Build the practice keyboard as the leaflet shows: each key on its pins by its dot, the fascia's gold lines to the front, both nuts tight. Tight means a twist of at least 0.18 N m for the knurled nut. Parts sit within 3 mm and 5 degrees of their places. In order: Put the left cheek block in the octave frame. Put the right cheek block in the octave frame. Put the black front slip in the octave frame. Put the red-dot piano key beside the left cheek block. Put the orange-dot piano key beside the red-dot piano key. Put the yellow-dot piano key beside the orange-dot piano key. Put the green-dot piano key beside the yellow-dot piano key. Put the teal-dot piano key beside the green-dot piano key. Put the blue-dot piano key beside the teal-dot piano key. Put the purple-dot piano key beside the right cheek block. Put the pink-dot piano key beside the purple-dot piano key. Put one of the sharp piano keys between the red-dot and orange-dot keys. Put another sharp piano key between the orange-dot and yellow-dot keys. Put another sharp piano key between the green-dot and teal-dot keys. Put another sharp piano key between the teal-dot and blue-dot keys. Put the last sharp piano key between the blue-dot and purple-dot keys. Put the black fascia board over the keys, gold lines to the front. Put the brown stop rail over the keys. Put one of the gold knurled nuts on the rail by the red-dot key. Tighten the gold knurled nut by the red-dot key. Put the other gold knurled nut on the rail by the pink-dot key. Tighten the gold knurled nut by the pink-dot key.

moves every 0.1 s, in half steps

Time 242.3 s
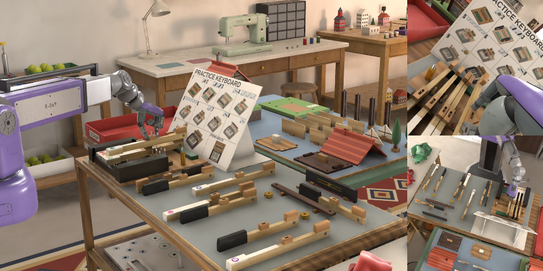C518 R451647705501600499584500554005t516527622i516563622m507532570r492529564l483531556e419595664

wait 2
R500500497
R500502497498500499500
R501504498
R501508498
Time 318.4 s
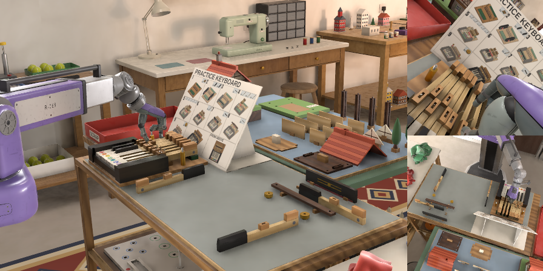C518 R453649705502600496584501554020t515520622i515574623m506536587r491531578l481532570e420597668

R532494380490496500500
R532498377490496500500
R534498378490496500500
R534500381490496500500
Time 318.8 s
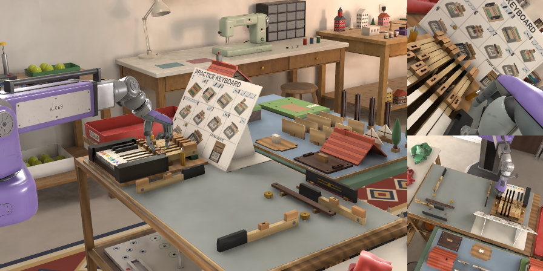C518 R460649679502599490582504557019t515521622i515574623m506537587r491531579l482532571e425595646

R530504389492498501500
R527508399492498501500
R521516422493498499500
R512528453
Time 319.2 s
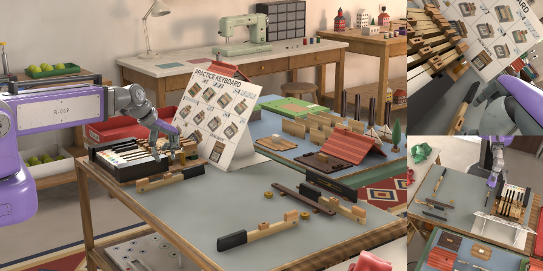C518 R465652660502599486581507558019t515521622i515574623m506537587r491531579l482532571e428596629

R505528478
hold
hold
R501498498
hold
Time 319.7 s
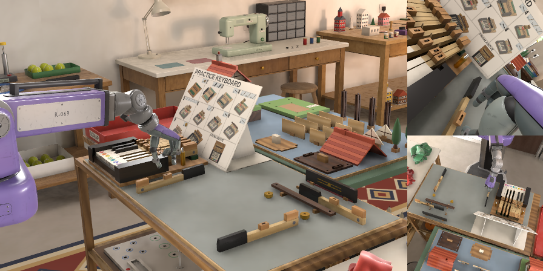C518 R465655658502599485581507558019t515521622i515574623m506537587r491531579l482532571e429599627

hold
R500516497
R500534497
R500542497
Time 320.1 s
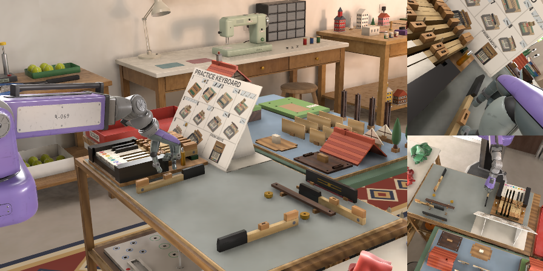C518 R466660658502599485581507558019t515521622i515574623m506537587r491531579l482532571e429602627

R498538499
R498524499
hold
hold
Rt500501500i500498500
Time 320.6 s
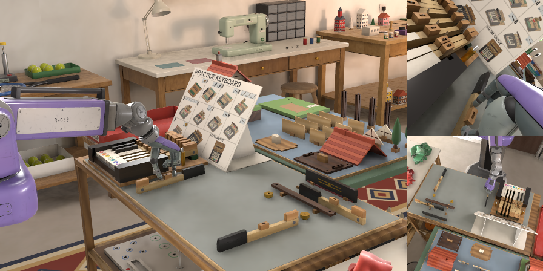C518 R465664658502599485581507558019t515521622i515574623m506537587r491531579l482532571e429606627

Rt500504500i500494500
hold
Rt500504500i500493500
Rt500504500i501493499
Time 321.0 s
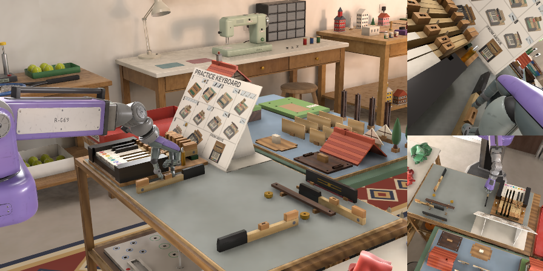C518 R465664658502599485581507558012t515525622i515568623m506537587r491531579l482532571e429606627

Rt500504500i501494499
Rt500504500
Rt500502499i500499500m500500499r500500499
Rt500507498i500495499m500499497r500499497l501500498
Rt501511496i501490498m500498496r500499496l502499496
Rm500498496r500499496
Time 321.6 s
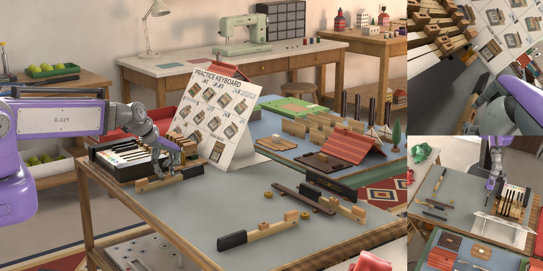C518 R465664658502599485581507558008t515527622i515565622m506536585r491531577l482532569e429606627

Ri501490498m500498496r500499496l502499496
R501494498m500498496r500499496l501499496
R501480498m500499496r500499496l501499496
R501462496m500499496r500499496l501499496
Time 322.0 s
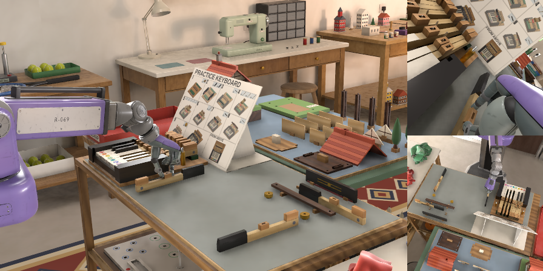C518 R465663659502599485581507558006t515528621i515565622m506534581r492530573l483530564e429605627

R500446497i502489498m501499496r500499496l501500496
R500434497m501499496r500499496
R498428499m500499496r500499496
R501426498i501491498m500499496r500499496l500501498
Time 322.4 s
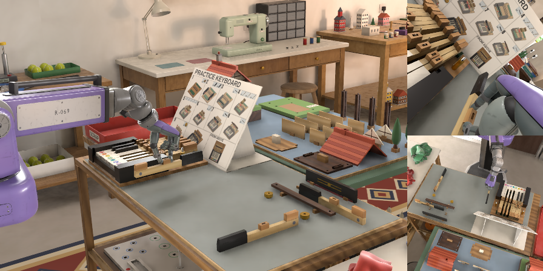C518 R465650658502599485581507558006t515527621i516563622m507532575r492528569l484530559e428595627

R501424498
R501426498t501511497m500500497r500500496
R500438497
R500452497
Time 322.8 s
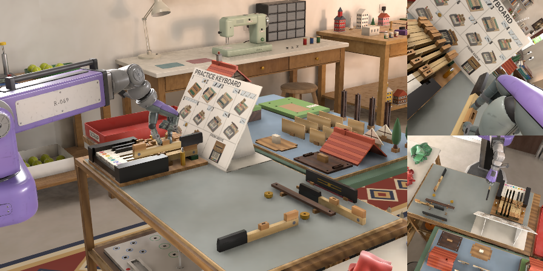C518 R465635658502599485581507558005t515528621i516564622m507532572r492528566l483531557e429583627

R500474497i501490498m500500498r500501498
hold
R501498498
hold
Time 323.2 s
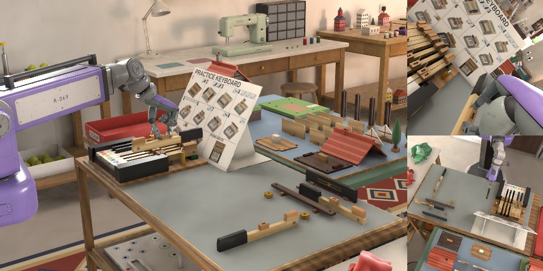C518 R465632658502599485581507558005t515528621i515564622m507532570r492529565l483531557e429580627

hold
B506495500
B517486500
B528476500
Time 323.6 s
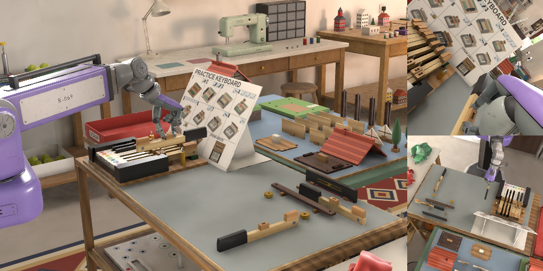C518 R471631657503599485581507558005t515528621i515564622m507532570r492529565l483531557e433580626

B536469500
B541465500
B543464500
B541465500
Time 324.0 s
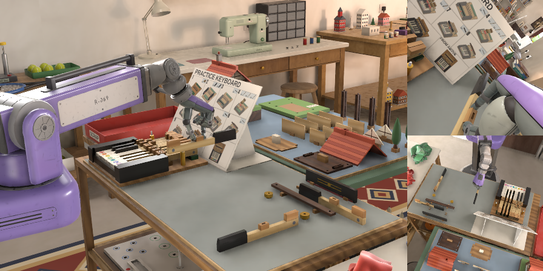C518 R492631652502599485581507558005t515528621i515564622m507532570r492529565l483531557e454580620

B537469500
B529476500
B517485500
hold
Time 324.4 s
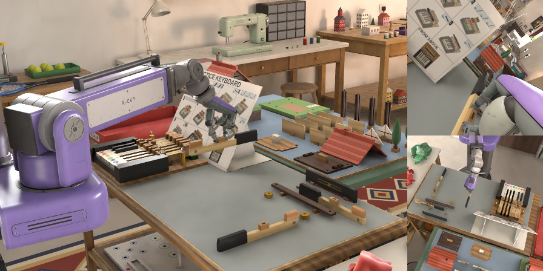C518 R508632648502599485581507558005t515528621i515564622m507532570r492529565l483531557e470580616

hold
hold
hold
hold
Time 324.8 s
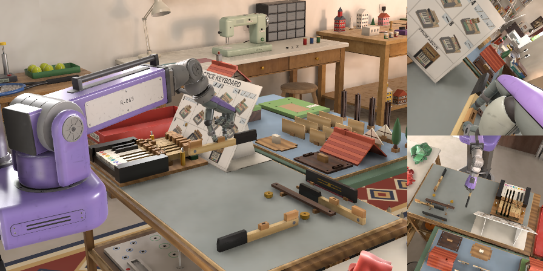C518 R507632648502599485581507558005t515528621i515564622m507532570r492529565l483531557e471580616

hold
R497478500500496500500
R493458505500488500500
R483454515500474500500
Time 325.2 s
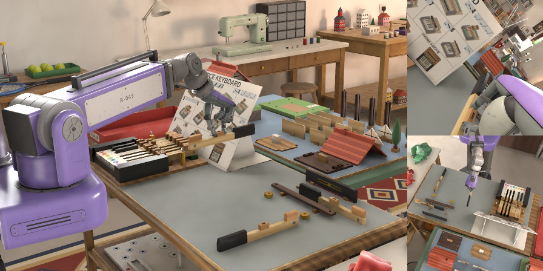C518 R506626649503599485578507563005t515528621i515564622m507532570r492529565l483531557e470577616

R476462524500462500500
R471474530501454498500
R468484533503450500500
R468492533502450501500
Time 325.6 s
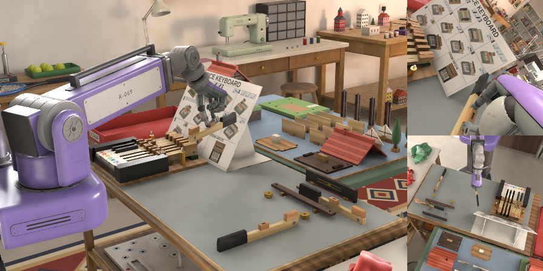C518 R500621656509599487552506585005t515528621i515564622m507532570r492529565l483531557e469573617

R468496533502448501500
R467498532502448501500
R467500532502448501500
R468500533502448501500t501509498r500500498
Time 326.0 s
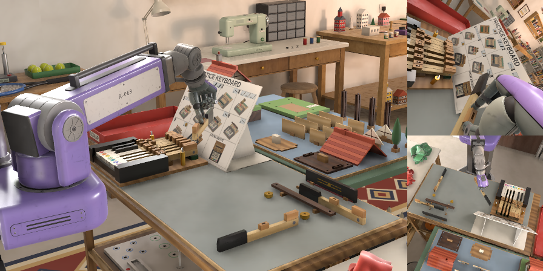C518 R493621664513599492516506598005t515528621i515564622m507532570r492529565l483531557e471572619

R467498535502448501500
R467498535502448501500
R468498533502448501500
R468500533502448501500
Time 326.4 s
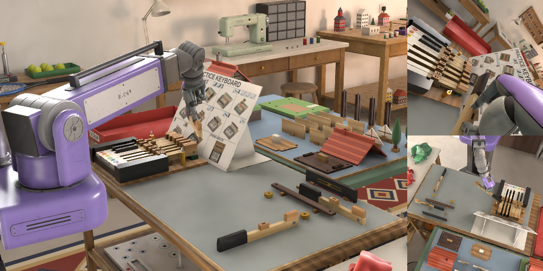C518 R486621672516599498478506597006t515527621i515564622m507532570r492529565l483531557e473572625

R468500533502450501500
R468498533502450501500
R469498532502448501500
R469498532500448503500
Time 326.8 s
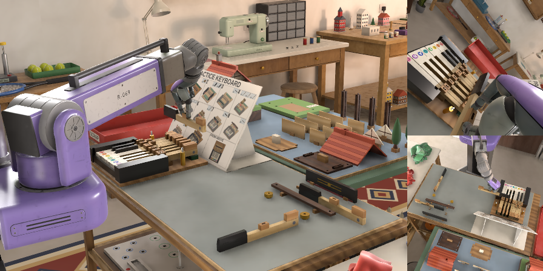C518 R480621680516599504443505582006t515527621i515564622m507532570r492529565l483531557e476572634

R468498533500448503500
R468498533502448501500
R468498533500448500500
R470498535499450502500
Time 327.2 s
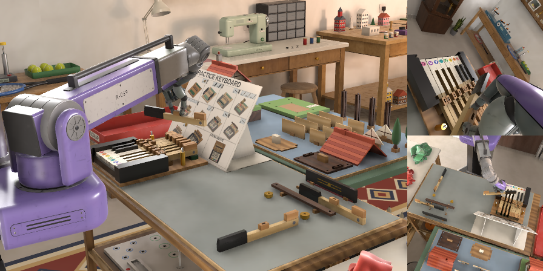C518 R473621688513599510416505555006t515527621i515564622m507532570r492529565l483531557e478572647

R470498535500450503500
R469498532502450501500
R469498532500448500500
R470498535500448500500
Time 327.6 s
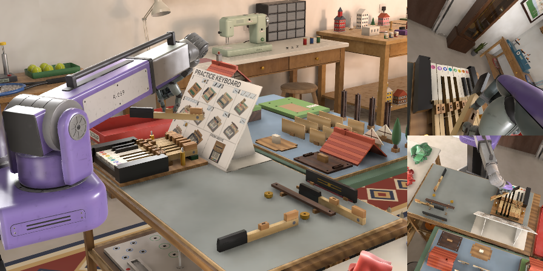C518 R467621694508599514403505524006t515527621i515564622m507532570r492529565l483531557e478572662

R470498535500450503500
R471498533500450503500
R470500535500448500500
R470508535500450500500
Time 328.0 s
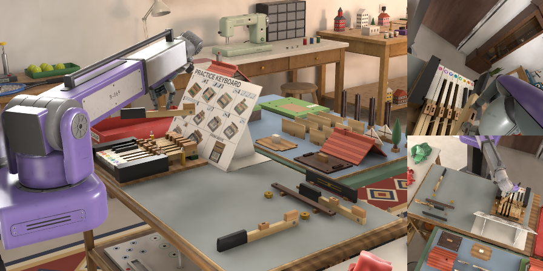C518 R460622702502599516401504486006t515527621i515564622m507532570r492529565l483531557e476572679

R471520533500452500500
R472542532500454500500
R476564527500460500500
R482574519500472500500
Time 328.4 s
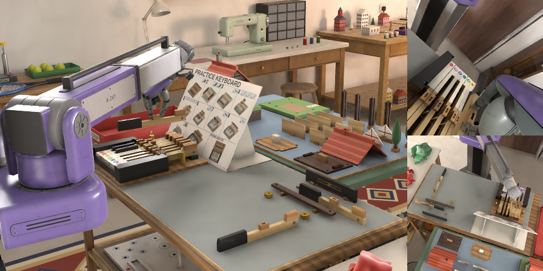C518 R454631710496599515411504454006t515527621i515564622m507532570r492529565l483531557e470580694

R491574508500484500500
R496564502
R498548499500498500500
R500526497
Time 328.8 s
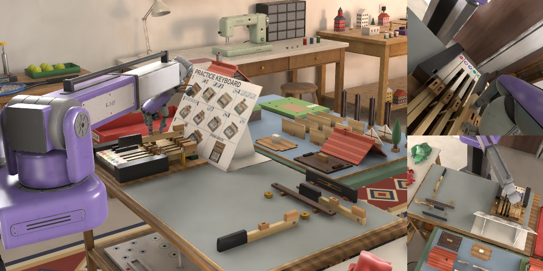C518 R453645711495599515415503447006t515527621i515564622m507532570r492529565l483531557e468592697

R500506497
hold
hold
R501498496
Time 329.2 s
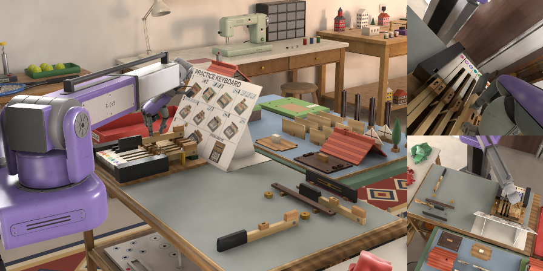C518 R453646711495599515415503447006t515527621i515564622m507532570r492529565l483531557e468593697

R502498494504502498500
R502500494
R501498496501500498500
R501500498
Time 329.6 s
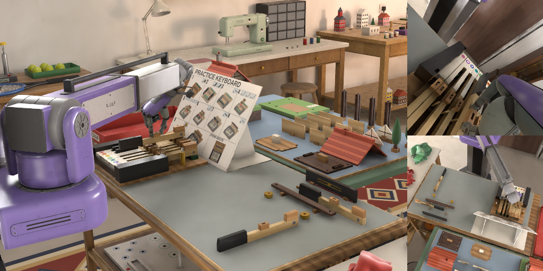C518 R453647710496599516415505448006t515527621i515564622m507532570r492529565l483531557e468593696

R500504497
R500508497
R500510497
R500510497
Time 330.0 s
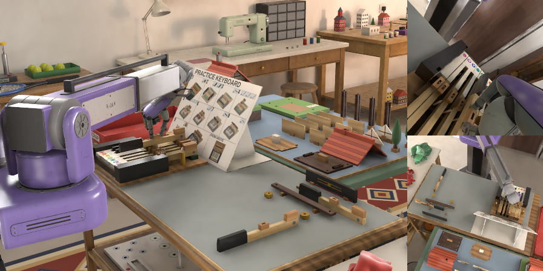C518 R453649710496599516415505448006t515527621i515564622m507532570r492529565l483531557e468595696

R500508497
R500508497
R501508498
R501508498
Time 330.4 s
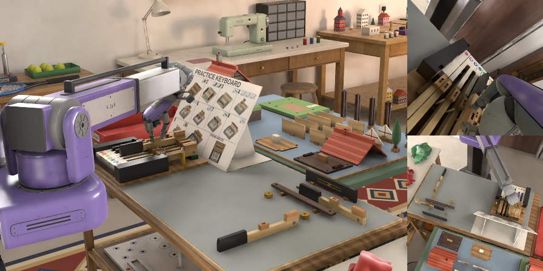C518 R453651710496599516415505448006t515527621i515564622m507532570r492529565l483531557e468597696

R500508497
R498508499
R498508499
R500510497
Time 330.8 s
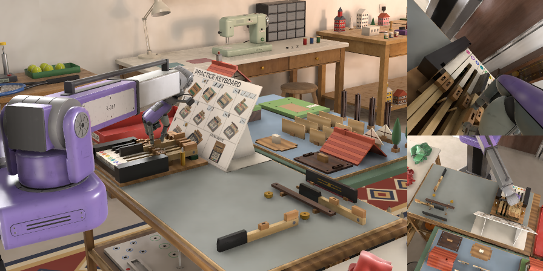C518 R453654710496599516415505448006t515527621i515564622m507532570r492529565l483531557e468599696

R500510497
R500508497
R500508497
R500510497
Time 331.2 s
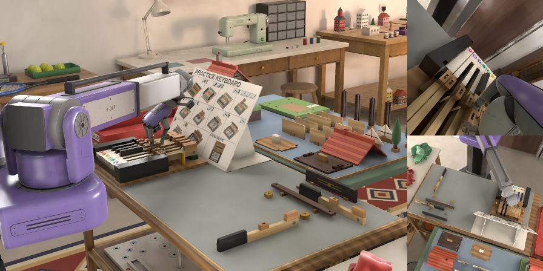C518 R453656710496599516415505448006t515527621i515564622m507532570r492529565l483531557e468602696

R501508498
R501506498
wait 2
Rt500507498i501492498l501500500
Rt500503500i500497500r500500499l501500500
Rt500499500i500501500r500500501l500500501
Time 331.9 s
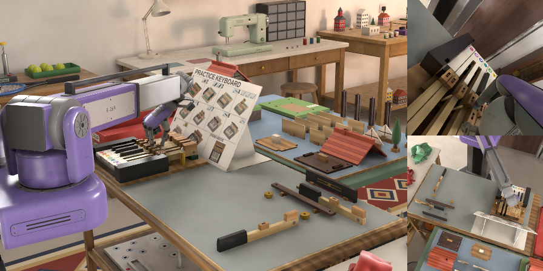C518 R453658710496599516415505448007t515526622i515565623m507532570r492529565l483531557e468603696

Rr500500501l500500501
Rt500499500i500501500r499500500
Rt500499500i500501500r500500499
Rt500497500i499503501
Rt500494500i500510501m500500504r500500503l500500503
Ri500511500m500501507r500500505l500499505
Rt500497500i500510500m500500509r499502509l500501509
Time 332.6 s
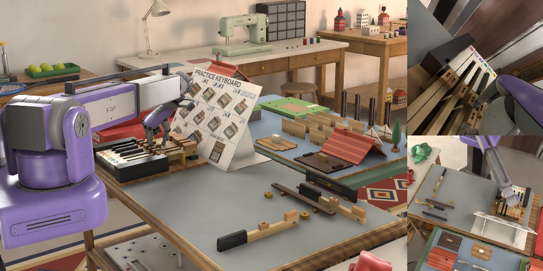C518 R453658710496599516415505448017t515521622i515573623m507532573r492529568l483531560e468603696

Rt500501500m499503510l500500505
Rt500501500i500504499m499502506r499502505l500501503
Ri500502499m499503506r500501503l500500502
Ri500500499m500501503r500501503l500501506
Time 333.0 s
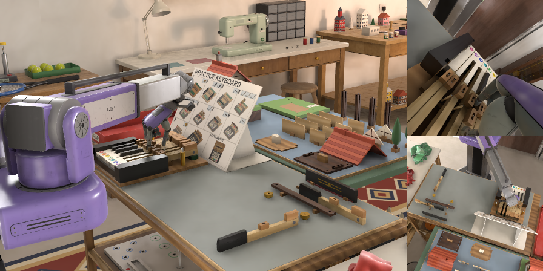C518 R453658710496599516415505448020t515521622i515577623m506535582r491531575l483531565e469603696

Rm500501503
Ri500498500m500501502
Rm500501502
Ri500498500l500501501
Ri500497500
hold
Ri500497500
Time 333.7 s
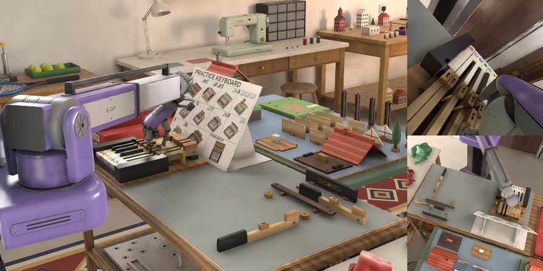C518 R453658710496599516415505448020t515521622i515575622m506536586r492532578l482532570e468603696

hold
Ri500497501
hold
hold
R498498499
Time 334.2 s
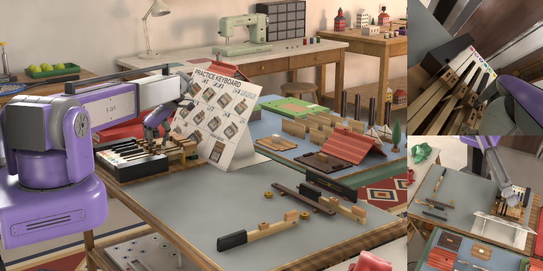C518 R453658710496599516415505448019t515521622i515573623m506536587r492532578l482532570e468603696

hold
hold
Ri501500500
hold
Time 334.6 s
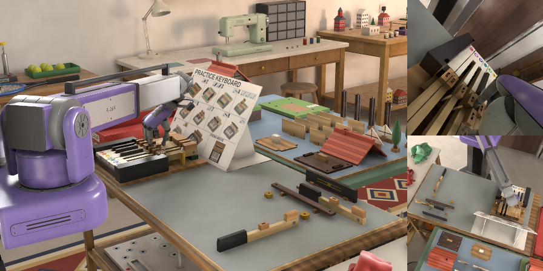C518 R453658711496599516415505448018t515521622i515572623m506536587r492532578l482532570e468603696

Ri500501499
Ri500501499
hold
Ri500501499
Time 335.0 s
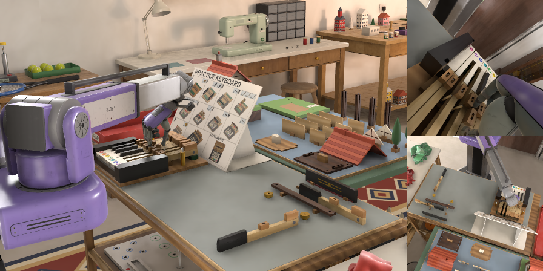C518 R453658711496599516415505448018t515521622i515573623m506536587r492532578l482532570e468603696

R500496497
R500482497i500502500
R500462497i499502500
R500442497i500501500
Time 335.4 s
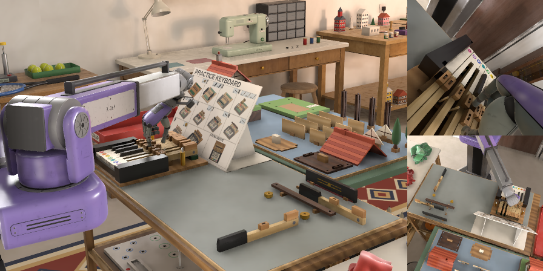C518 R453654710496599516415505448019t515521622i515574622m506536587r492532578l482532570e468600696

R500434497
R501438498i500499501
R501454498
R500474497
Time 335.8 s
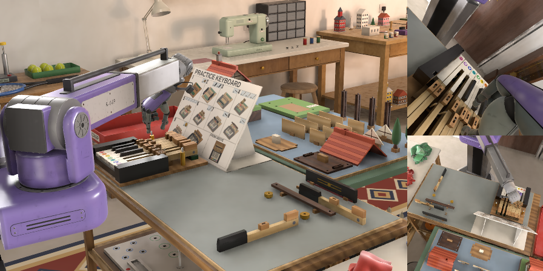C518 R453643710496599516415505448019t515521622i515574623m506536587r492532578l482532570e468589696

R500490497
hold
hold
hold
B498506500
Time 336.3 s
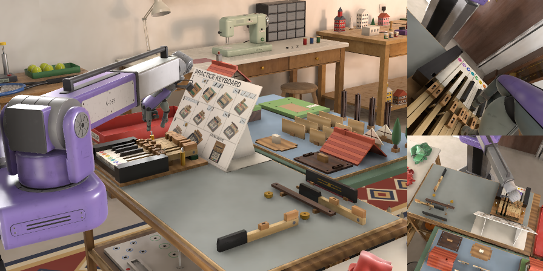C518 R453641710496599516415505448019t515521622i515574623m506536587r492532578l482532570e468588696

B494515500
B490526500
B486535500
B483542500
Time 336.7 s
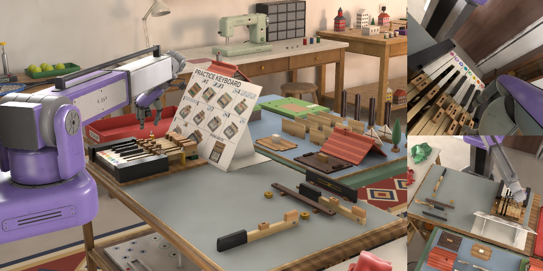C518 R445641718496599516415505448019t515521622i515574623m506536587r492532578l482532570e460589704

B482546500
B482548500
B482546500
B483543500
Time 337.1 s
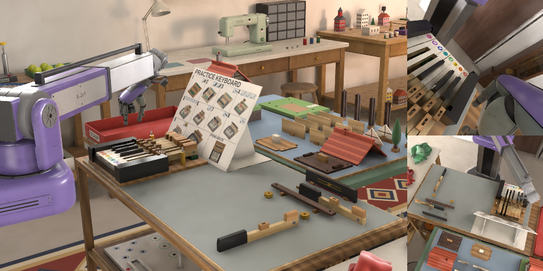C518 R431641731496599516415505448019t515521622i515574623m506536587r492532578l482532570e444588718

B485536500
B489527500
B494516500
hold
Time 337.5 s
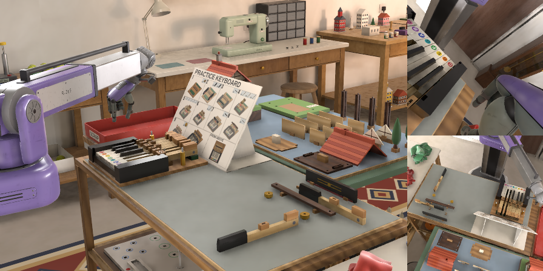C518 R419641741496599516415505448019t515521622i515574623m506536587r492532578l482532570e435588726

hold
hold
hold
hold
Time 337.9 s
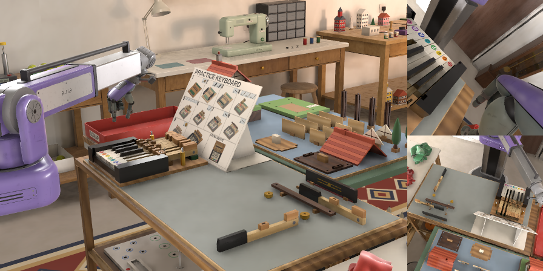C518 R419641741496599516415505448019t515521622i515574623m506536587r492532578l482532570e434588727

hold
hold
R511498480500510500500
R524498460500520500500
